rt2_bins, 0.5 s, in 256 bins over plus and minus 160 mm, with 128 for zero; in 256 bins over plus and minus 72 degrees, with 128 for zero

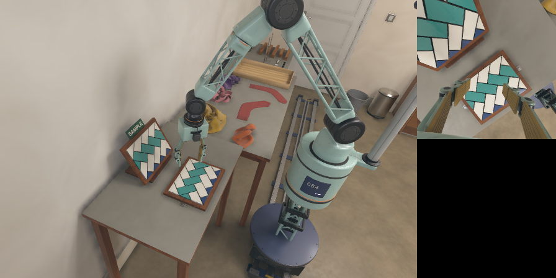R 345 -637 141, 1 -2 -100, -71 70 -2, 100. Base. Camera 1214 -274 1084, -73 -23 -65, -38 92 10

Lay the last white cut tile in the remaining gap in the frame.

0 111 132 143 129 128 128 110 128 128 128
